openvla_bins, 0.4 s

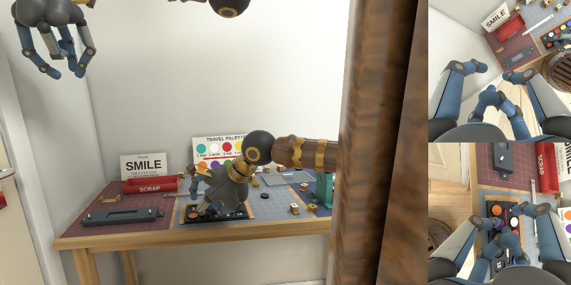R -26 200 692, -46 67 59, 62 -23 75, 12, tips 0 -11 178, 50 0 179, -1 21 177, 26 0 113. L -360 -176 570, -5 80 60, 96 -12 24, 30, tips 0 22 179, 50 0 179, 0 -27 179, 26 0 114. Camera 402, -6 -97 -25

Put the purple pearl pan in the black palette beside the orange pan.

128 133 129 128 128 128 0 128 128 128 128 128 128 128 128 128 128 128 128 128 128 128 128 128 128 38 128 128 128 128 128 128 128 128 128 128 128 128
